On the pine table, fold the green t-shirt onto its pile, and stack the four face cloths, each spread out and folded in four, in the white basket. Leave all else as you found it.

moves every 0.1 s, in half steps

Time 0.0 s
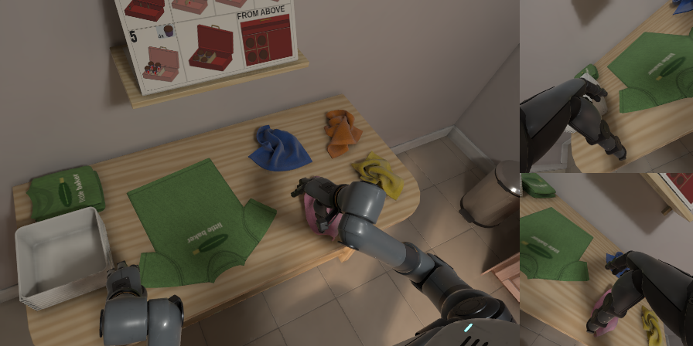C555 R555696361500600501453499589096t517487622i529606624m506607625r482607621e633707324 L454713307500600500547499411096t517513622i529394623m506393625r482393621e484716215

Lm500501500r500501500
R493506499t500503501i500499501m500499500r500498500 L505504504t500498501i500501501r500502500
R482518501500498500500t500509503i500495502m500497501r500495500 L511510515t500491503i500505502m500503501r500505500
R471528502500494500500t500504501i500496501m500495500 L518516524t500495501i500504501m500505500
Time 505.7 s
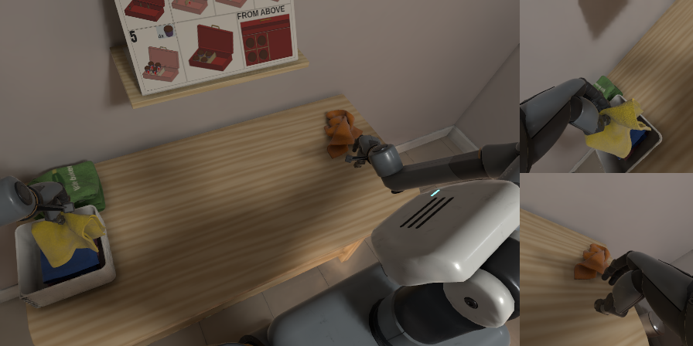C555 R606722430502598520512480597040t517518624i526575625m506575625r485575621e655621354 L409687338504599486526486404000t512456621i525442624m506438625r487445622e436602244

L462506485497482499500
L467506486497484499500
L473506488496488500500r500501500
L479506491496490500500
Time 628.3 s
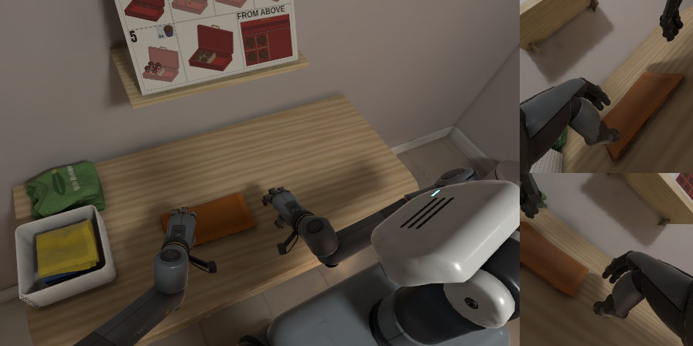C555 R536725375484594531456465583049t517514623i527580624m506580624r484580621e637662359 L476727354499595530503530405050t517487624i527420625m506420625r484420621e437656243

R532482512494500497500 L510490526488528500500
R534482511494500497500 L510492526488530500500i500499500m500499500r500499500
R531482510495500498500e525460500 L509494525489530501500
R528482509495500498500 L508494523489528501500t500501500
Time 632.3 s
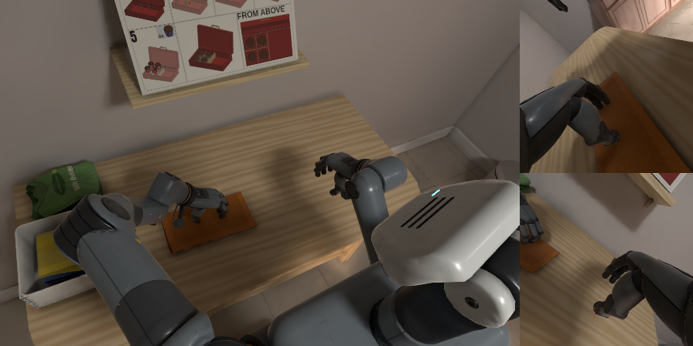C555 R570699386495600508454491588049t517514623i527580624m506580624r484580621e610702292 L487741374500600500409500458055t516489624i527418625m506417625r484417621e453630307

L500506500
L500506500
L500506500
L500508500
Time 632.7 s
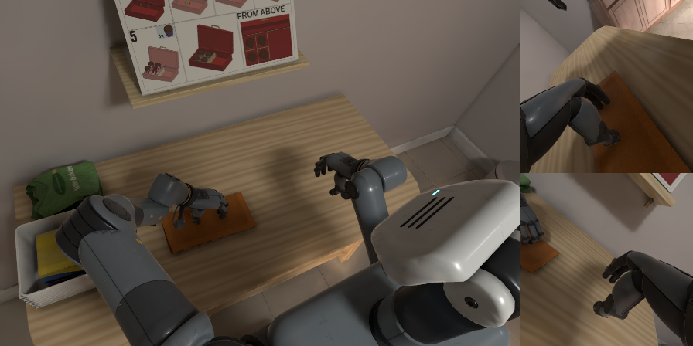C555 R570699386495600508454491588049t517514623i527580624m506580624r484580621e610702292 L488743374500600500409500458055t516489624i527418625m506417625r484417621e454631307

R500500500 L500508500
L500506500
L500506500
L500506500
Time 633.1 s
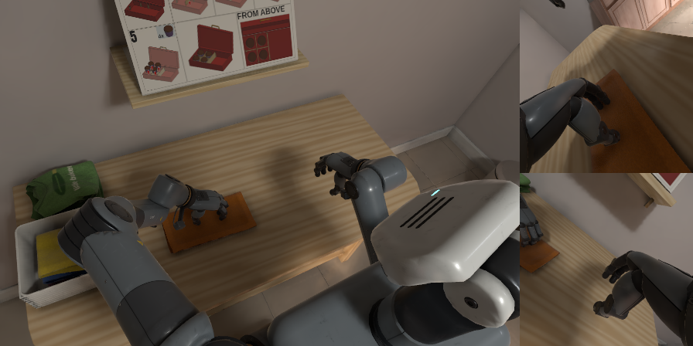C555 R570699386495600508454491588049t517514623i527580624m506580624r484580621e610702292 L487744374500600500409500458055t516489624i527418625m506417625r484417621e454633307

L500506500
L500508500
L500508500t500499500i500501500m500501500r500501500
L500508500t500495500i500502500r501506500
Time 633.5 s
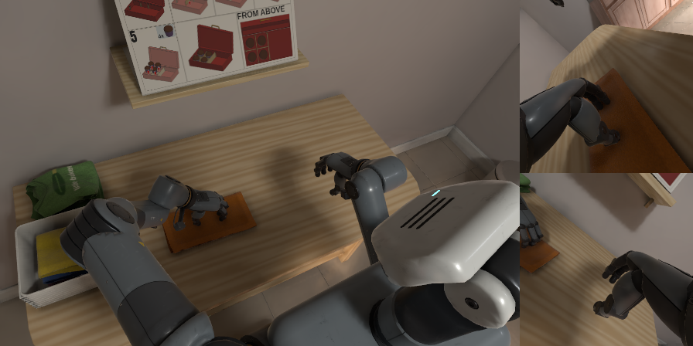C555 R570699386495600508454491588049t517514623i527580624m506580624r484580621e610702292 L488745374500600500409500458054t517489624i527418625m506418624r484418621e454634307

Lt501489500i500506500m500503500
Lt501483498i499509499m500504499
L499506498t501484498i499509499m500505499r500503500
L499508498t501484497i499510499m500507499r500505500
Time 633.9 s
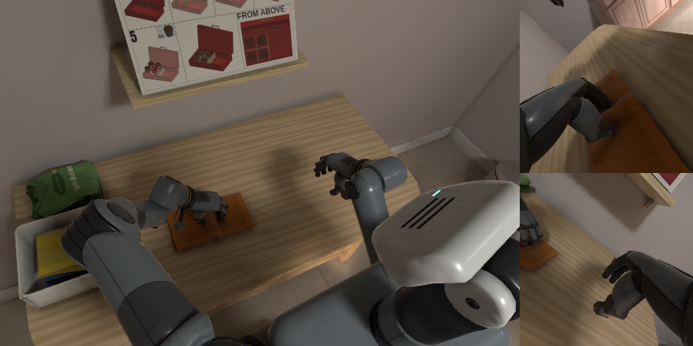C555 R570699386495600508454491588049t517514623i527580624m506580624r484580621e610702292 L488745374500600500409500458033t517474622i526426624m506422623r485424621e454634307

Lt501494499i500506500m500506500r501506500
Lt500499500r501506500
Lt500503501m500503501r500506500
Lt500504501i500501500r500503500
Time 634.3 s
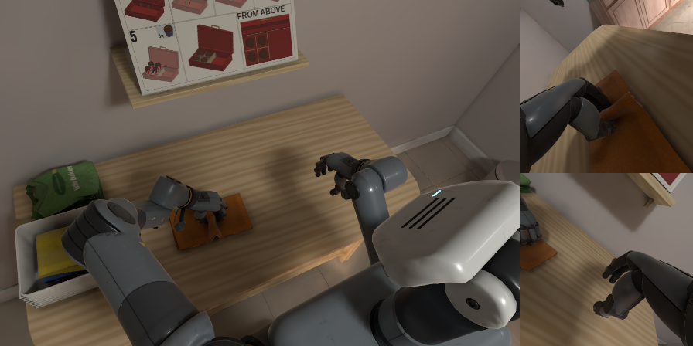C555 R571699386495600508454491588049t517514623i527580624m506580624r484580621e610702292 L488745374501600500409501458025t517470622i526430624m506427624r485431621e454635307

Lt500508502i500498501m500499501r500498500
Lt499511502i500495501m500497501r499493500
Lt499511501i501494500m500496500
Lt499509500i501494500
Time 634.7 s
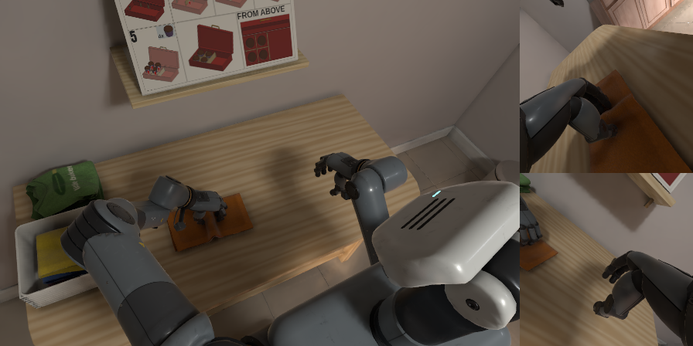C555 R570699386495600508454491588049t517514623i527580624m506580624r484580621e610702292 L488745374500600500409500458036t517479623i526427624m506426624r485425621e454635307

Lt500508500i500495500m500496500r500498500
Li500496500m500497501
L499508498t500502501i500498501m500498501r500502500
Lt500495500i500502500m500500501r500505500
Lt501484498i499508499m500503500
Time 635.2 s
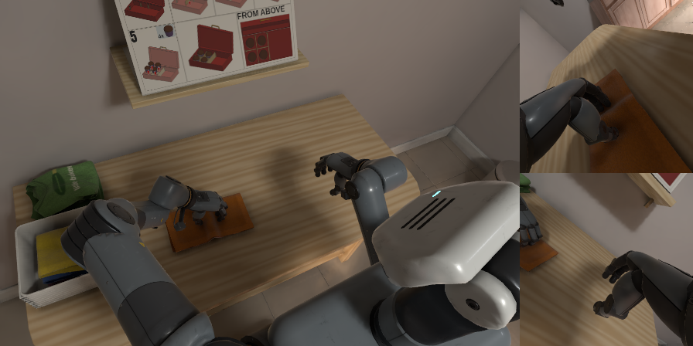C555 R570699386495600508454491588049t517514623i527580624m506580624r484580621e610702292 L488745374500600500409500458042t517483624i526424625m506424624r485426621e454635307

Lt502475495i499513498m500506499
L499506498t502474493i499514497m500508498r500502500
Lt502480494i499512497m500508498r500504500
L496506498t501493499i499507499m500505500r500505500
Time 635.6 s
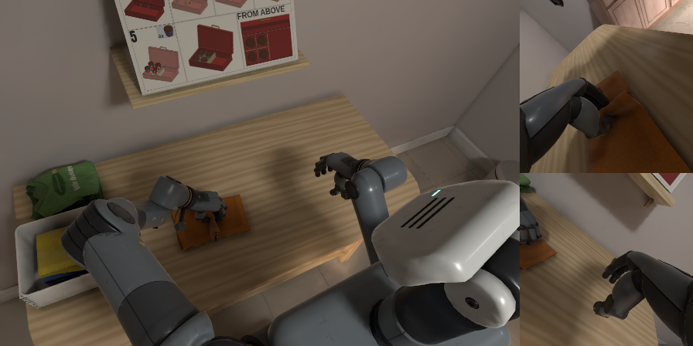C555 R570699386495600508454491588049t517514623i527580624m506580624r484580621e610702292 L488746374500600500409500458009t518459619i525435623m506431623r485430621e454635307

Lt500499501i500505500r500505500
L497506499t500503502i500504500r500504500
L497508499t499504502i500503500r500504500
Lt499505502i500502500m500502501r500504500
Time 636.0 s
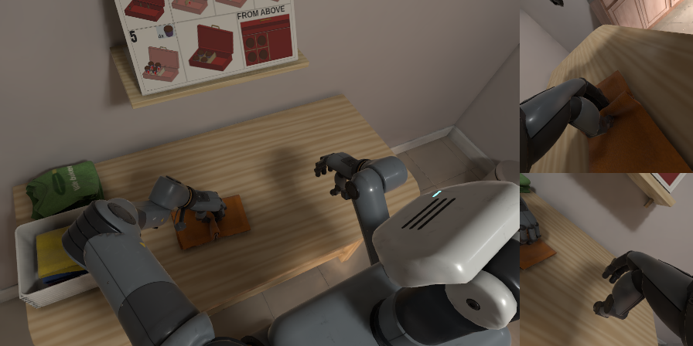C555 R571699386495600508454491588049t517514623i527580624m506580624r484580621e610702292 L488746374501600500409501458010t518461621i525436624m506433623r486436621e454635307

Lt499505502i500501500r500502500
Lt499509503i500498501m500499501r500499500
Lt499506502r500500499
Lt500499500i500501500m500501500r500502500
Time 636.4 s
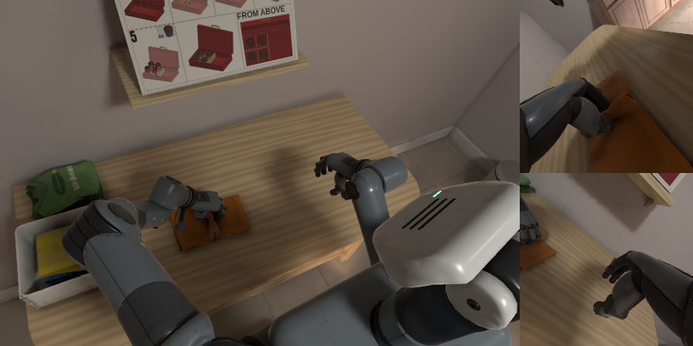C555 R571699386495600508454491588049t517514623i527580624m506580624r484580621e610702292 L488745374501600500409501458015t517466623i525436624m506433624r486437621e454635307

L496508498t501490497i500506498m500504499r500503500
Lt502482493i499511496m500506498
L496506498t502481492i499511496m500506498
L496506498t502483493i499510497
Lt503475488i499515495m500508498
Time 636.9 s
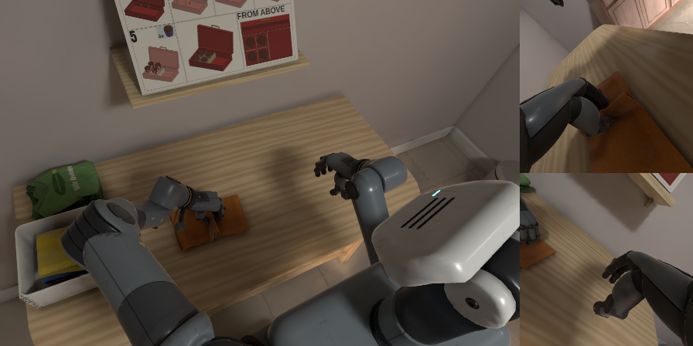C555 R570699386495600508454491588049t517514623i527580624m506580624r484580621e610702292 L488746374501600500409500458006t518460621i525439623m506436623r486439621e454635307

Lt504474487i499516494
L497508499i499517494m500508498r500502500
Lt504474487i499518494m500509497
Lt504473486i499518493r500502500
Li498519493m500509497r500502500
Lt504472486m500510497
hold
L496508498r500502500
Lt504471485i498520492m500510496
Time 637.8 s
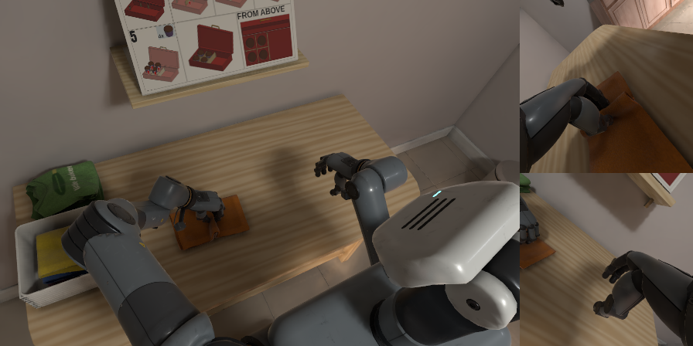C555 R570699386495600508454491588049t517514623i527580624m506580624r484580621e610702292 L488746374501600500409501458004t517459622i525439624m506438624r486442621e454635307

Lm500511496
L496506498
hold
Lr500501499
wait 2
L499498498r500501500
L499496498
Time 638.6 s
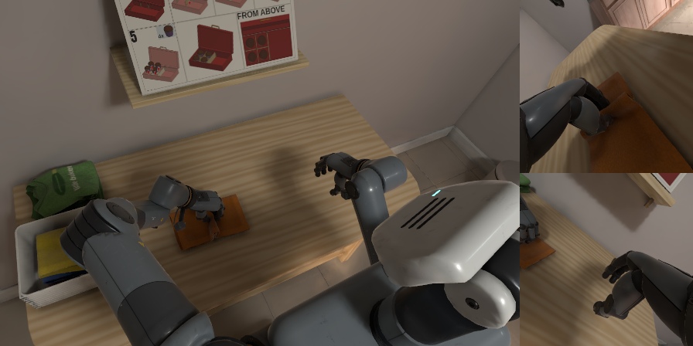C555 R570699386495600508454491588049t517514623i527580624m506580624r484580621e610702292 L488745374500600500409500458004t517459622i525440624m506438624r487443621e454634307

L497492499
L499486498501500502500t504470485
L499480498
L500478500t504470484i498521492r500501500
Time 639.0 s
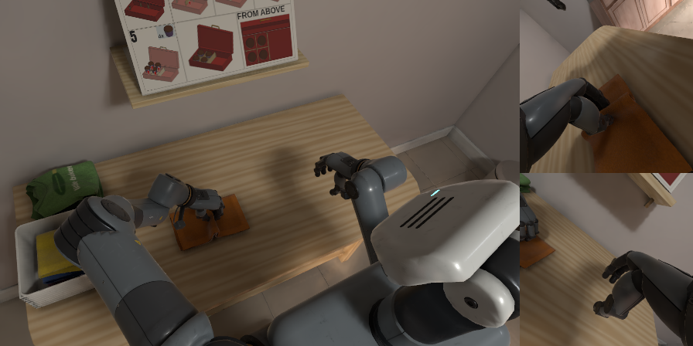C555 R570699386495600508454491588049t517514623i527580624m506580624r484580621e610702292 L487742374500600500409500458003t517459622i525439624m506438624r487444621e453631306

L500476500m500511496
L502476499t504470484i498522491
L500474500r500501500
L500472500t504469483m500512495r500502500
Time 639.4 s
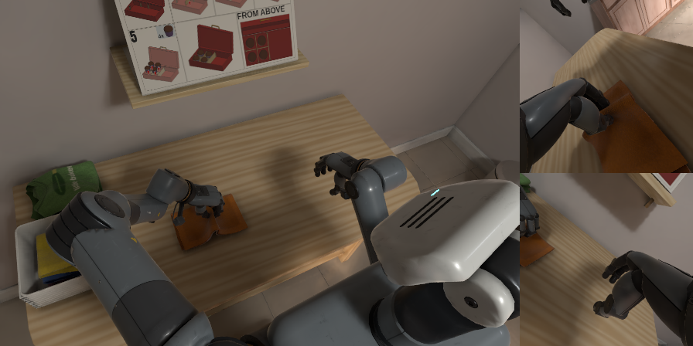C555 R570699386495600508454491588049t517514623i527580624m506580624r484580621e610702292 L487736374500600500409500458003t517459622i525440625m506439625r487444621e452627306

L500470500
L500468500498500501500
L497464499498498501500e491476489
L496460498500496500500
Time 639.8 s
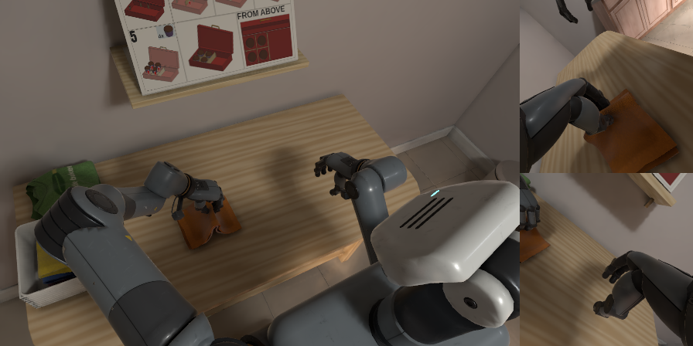C555 R570699386495600508454491588049t517514623i527580624m506580624r484580621e610702292 L487729374499600500410499457003t517459622i525440625m506439625r487446621e451622304

L495458498500496500500
L495458498500496500500
L495458498500494500500
L495460498500494500500
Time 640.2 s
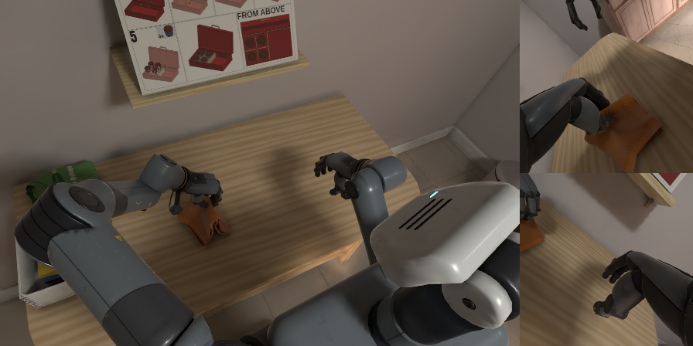C555 R570699386495600508454491588049t517514623i527580624m506580624r484580621e610702292 L486720374499600500412499453003t517459622i525440625m506439625r487446621e449615301

L495464498
L497468499500496500500
L497472499e493484488
L497480499498498501500e491494489
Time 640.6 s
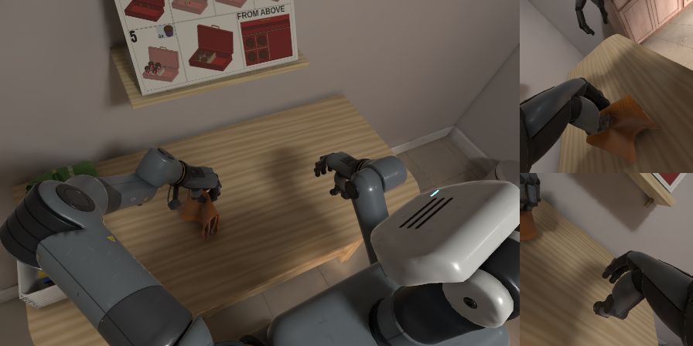C555 R570699386495600508454491588049t517514623i527580624m506580624r484580621e610702292 L485713373499600500413499451003t517459622i525440625m506439625r487446621e448609298

L497490499e496496493
Le499500498
hold
hold
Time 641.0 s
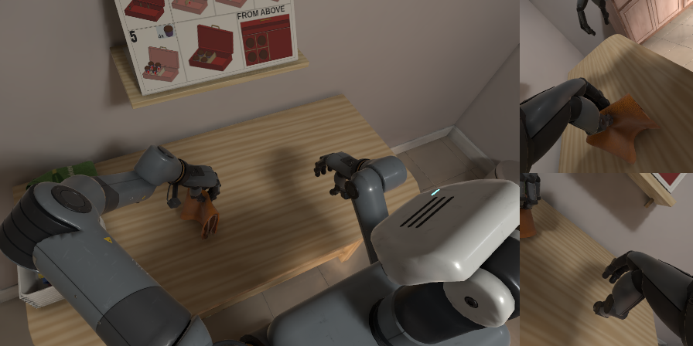C555 R570699386495600508454491588049t517514623i527580624m506580624r484580621e610702292 L485713373499600500413499451003t517459622i525440625m506439625r487446621e448609298

L502500499
hold
hold
L497498499500498500500
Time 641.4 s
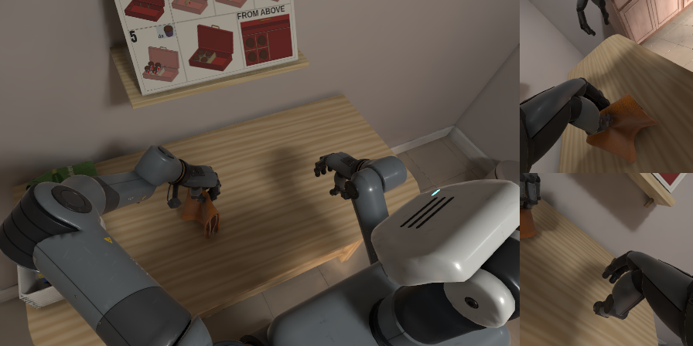C555 R570699386495600508454491588049t517514623i527580624m506580624r484580621e610702292 L485713373499600500413499451003t517459622i525440625m506439625r487446621e448609298

L491490496500494500500
L483482494500490500500
L476476490502486499500
L472472486502484499500
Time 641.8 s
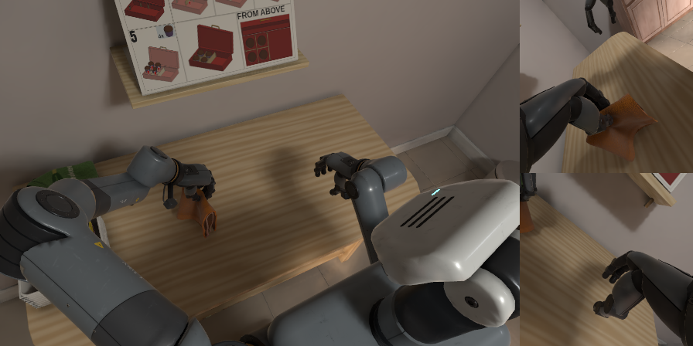C555 R570699386495600508454491588049t517514623i527580624m506580624r484580621e610702292 L481709372499600500418500443003t517459622i525440625m506439625r487446621e446607294

L469468485499482498500e483480461
L464464486499480498500e481482454
L461462483500478500500e480484449
L458460482500476500500e480484445
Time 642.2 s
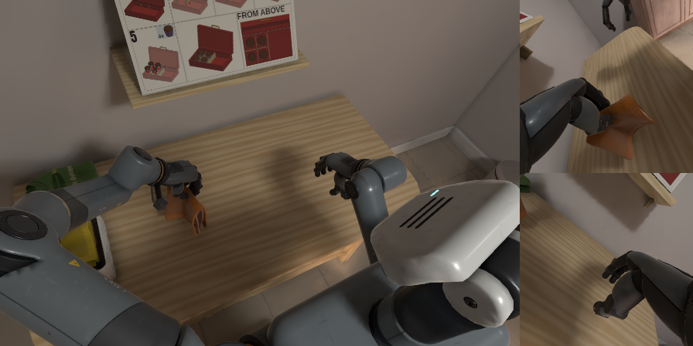C555 R570699386495600508454491588049t517514623i527580624m506580624r484580621e610702292 L473701368500600500428500431003t516459622i525440625m506439625r487446621e442603284

L455460482500476500500e482488448
L455462482500476500500e484490447
L454466480500474500500e487494448
L456470479497474499500e490494450
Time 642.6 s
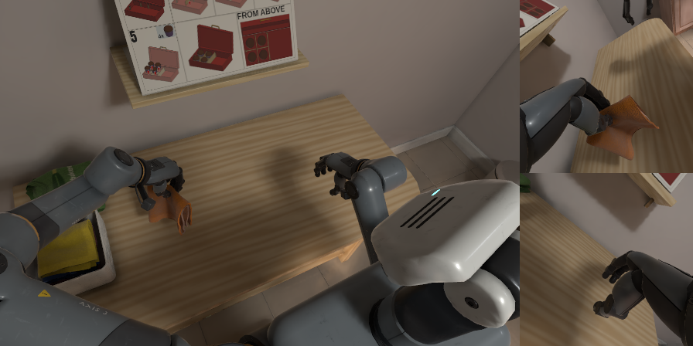C555 R570699386495600508454491588049t517514623i527580624m506580624r484580621e610701292 L463693364500600501442501419003t515459622i525440625m506439625r487446621e438601272

L456474479497476499500e492494454
L456478479500476500500e494494457
L456482479500476500500e495496459
L455486477498476501500i498521491e496498461
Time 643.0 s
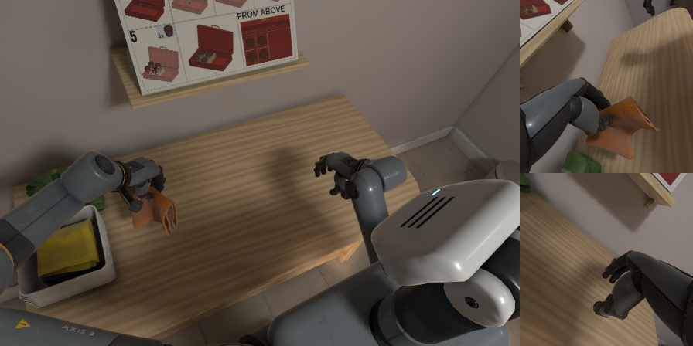C555 R570699386495600508454491588049t517514623i527580624m506580624r484580621e610701292 L454689360500600500458500409003t515459622i525441625m506438625r487445621e436600263

L452488476498476501500e497500463
L449488476497476502500e498502464
L449488474496476500500e498506464
L447488475496476500500e498506464
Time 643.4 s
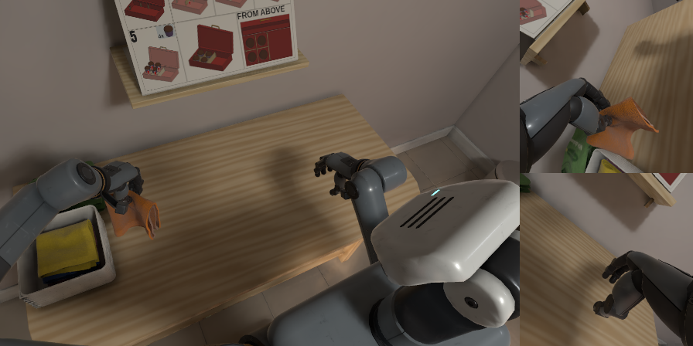C555 R570699386495600508454491588049t517514623i527580624m506580624r484580621e610702292 L443686354500600498475498403003t514459622i525441625m506438625r487445621e436600254

L446490473494474501500e499508466
L446492473495474503500
L449494474494476501500
L449494476494476501500
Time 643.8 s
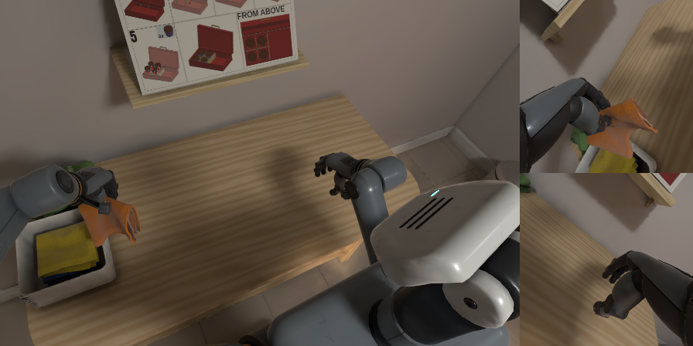C555 R570699386495600508454491588049t517514623i527580624m506580624r484580621e610702292 L431685348500600494493494400002t514459622i525441624m506438625r487445622e436601248

L453496478494478501500
L453496478496480500500e499508482
L456498479496480500500
L455502477496478500500
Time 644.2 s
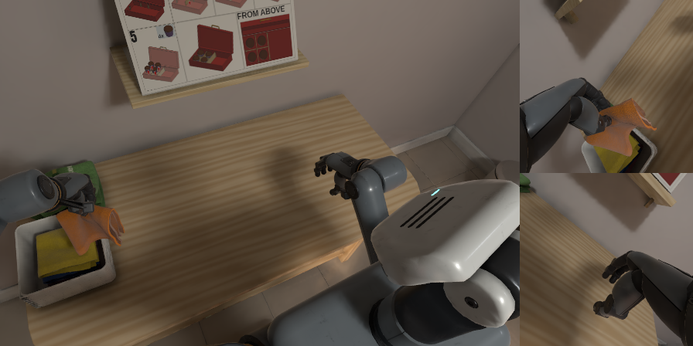C555 R570699386495600508454491588049t517514623i527580624m506580624r484580621e610702292 L421684344501600491509491401002t513459622i525442624m506438625r487445622e436602244

L457500481496480500500
L455502482496480500500t508468484
L455502482497480499500
L455502482497480499500i498520491
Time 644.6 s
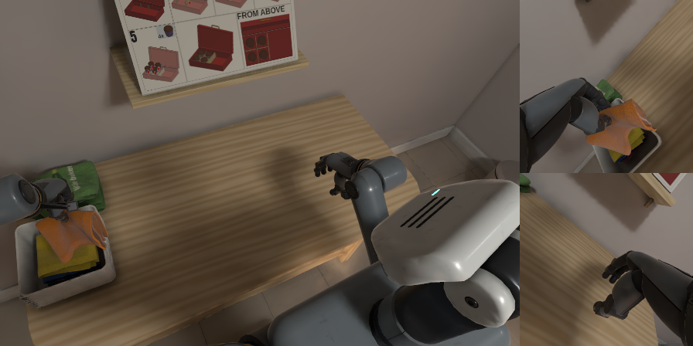C555 R570699386495600508454491588049t517514623i527580624m506580624r484580621e610702292 L411685339503599489524488404002t512459622i524442624m506438625r487445622e436602243

L457504481496480500500t509468483
L461504483496482500500m500514494r500502499
L467504486496486498500
L471506489496488498500
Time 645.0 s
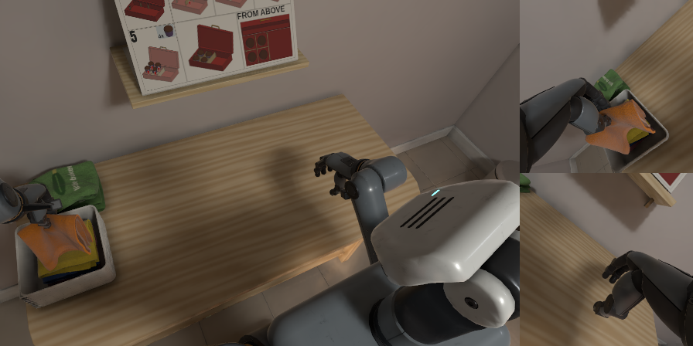C555 R570699386495600508454491588049t517514623i527580624m506580624r484580621e610702292 L403686336506599486535485408002t512459622i524442624m506438625r487445621e436602243

L477506492496490500500
L485506494496492500500
L491506496496494500500
L495508496496496498500
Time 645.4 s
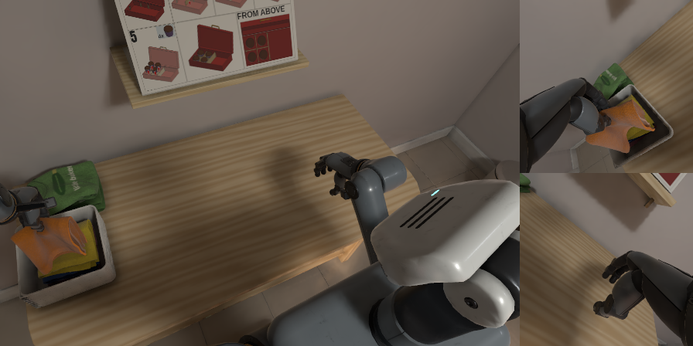C555 R570699386495600508454491588049t517514623i527580624m506580624r484580621e610702292 L400687334507598483541482410002t512459622i524442624m506438625r487445621e436602245

L500510496496496498500
L500512496495498498500
L499514494495498498500
L499514494494498497500
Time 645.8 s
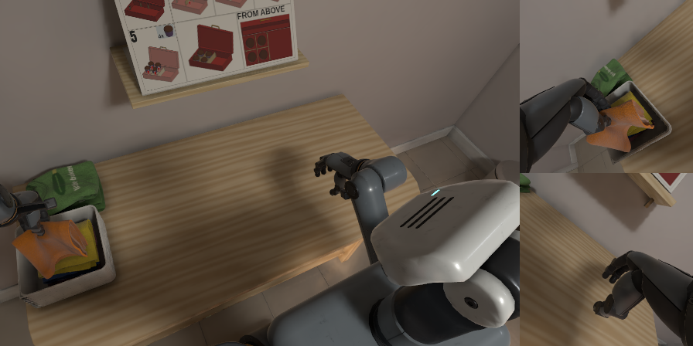C555 R570699386495600508454491588049t517514623i527580624m506580624r484580621e610702292 L400690333509598480542478412002t512459622i524442624m506438625r487445621e436603246

L502514495
L502512496496498498500
L502510495
L500506496497498499500
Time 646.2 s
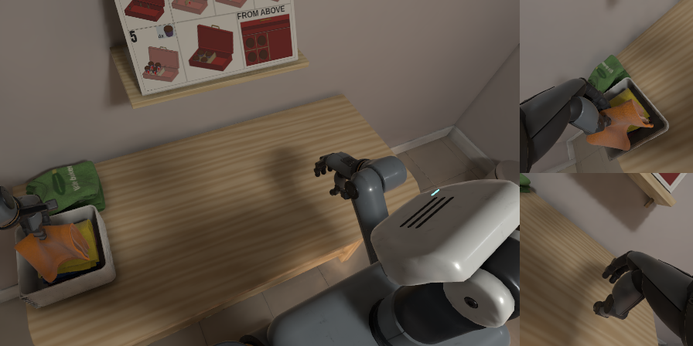C555 R570699386495600508454491588049t517514623i527580624m506580624r484580621e610702292 L400693332511597478542475413002t512459622i524442624m506438625r487445621e435603247

L501504497
hold
hold
hold
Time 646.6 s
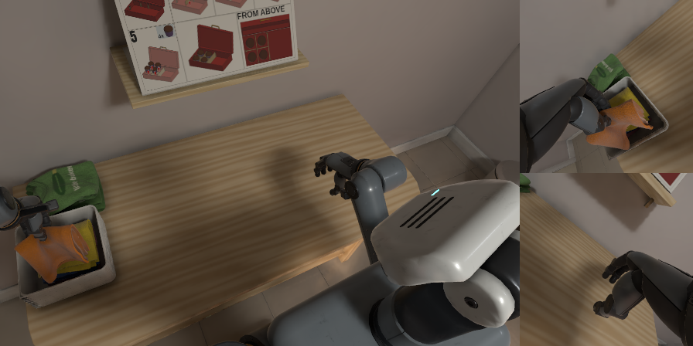C555 R570699386495600508454491588049t517514623i527580624m506580624r484580621e610702292 L400693332511597477543475413002t512459622i524442624m506438625r487445621e435603248

hold
hold
hold
hold
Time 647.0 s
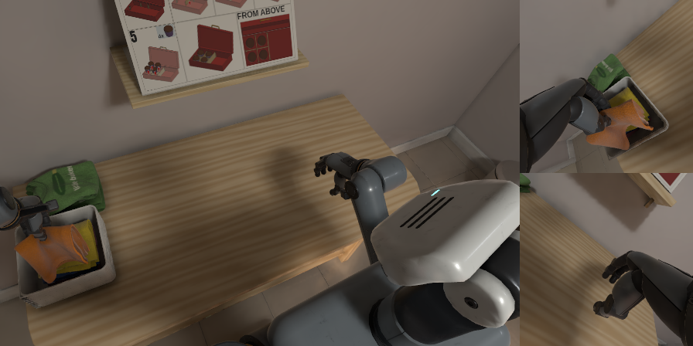C555 R570699386495600508454491588049t517514623i527580624m506580624r484580621e610702292 L400693332511597477543475413002t512459622i524442624m506438625r487445621e435603248

hold
hold
hold
hold
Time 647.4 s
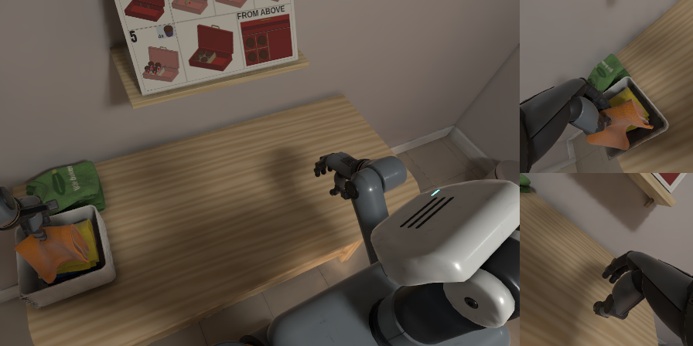C555 R570699386495600508454491588049t517514623i527580624m506580624r484580621e610702292 L400693332511597477543475413002t512459622i524442624m506438625r487445621e435603248

hold
hold
hold
hold
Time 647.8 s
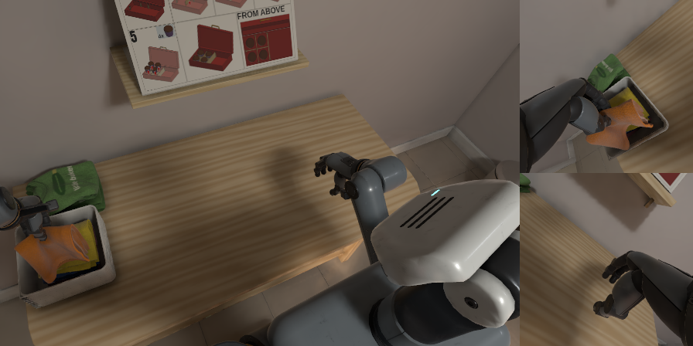C555 R570699386495600508454491588049t517514623i527580624m506580624r484580621e610702292 L400693332511597477543475413002t512459622i524442624m506438625r487445621e435603248

hold
hold
hold
L499502503
L498506504499502498500
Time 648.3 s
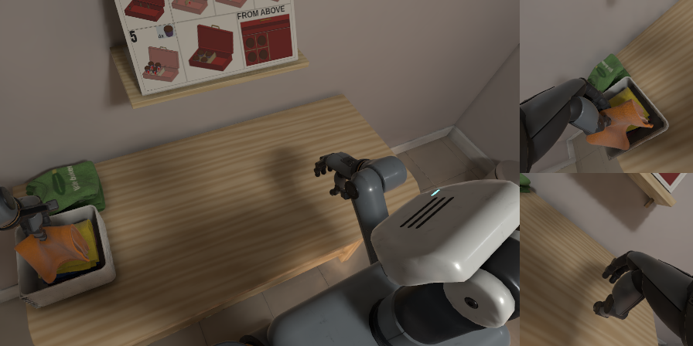C555 R570699386495600508454491588049t517514623i527580624m506580624r484580621e610702292 L400693332511597477543475413002t512459622i524442624m506438625r487445621e435603248

L496510505
L497512506
L497514506498500501500
L496514505497500499500
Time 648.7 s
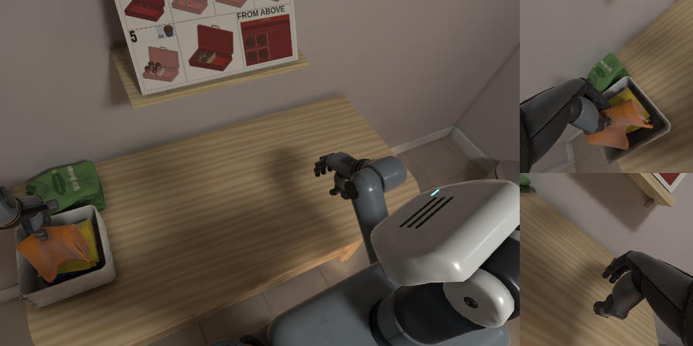C555 R570699386495600508454491588049t517514623i527580624m506580624r484580621e610702292 L399696333511596476542474413002t512459622i524442624m506438625r487445621e435604251

L498514504
L498514504497500499500
L500514500497500499500
L502512496495500498500
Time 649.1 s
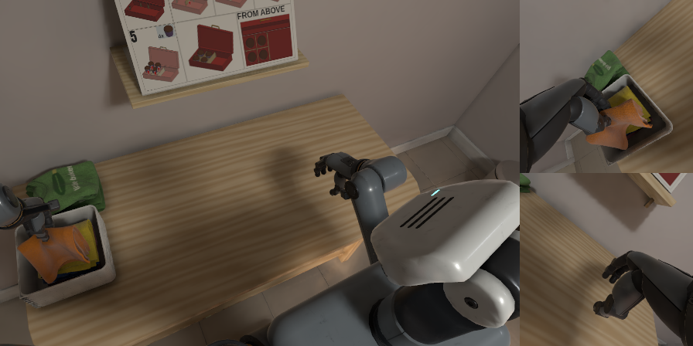C555 R570699386495600508454491588049t517514623i527580624m506580624r484580621e610702292 L399699334512596474541472413002t512459622i524443624m506438625r487445621e434606253

L503510494494500497500
L505510493494500497500
L506508490494500497500
L507506487
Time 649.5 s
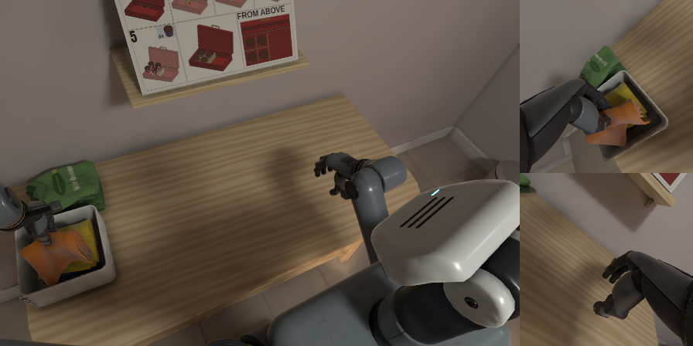C555 R570699386495600508454491588049t517514623i527580624m506580624r484580621e610702292 L400701332514594470540467415002t512459622i524443624m506438625r487445621e434606255

L508504486496500498500
L509502483496500498500
L509502483
L507502484497500499500
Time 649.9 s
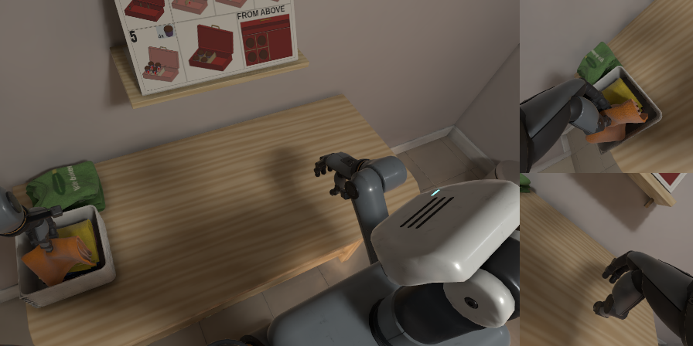C555 R570699386495600508454491588049t517514623i527580624m506580624r484580621e610702292 L402702328516593468540464416002t512459622i524443624m506438625r487445621e434606253

L506504490
L505506493496500498500
L501508497495500498500
L499510503495500498500
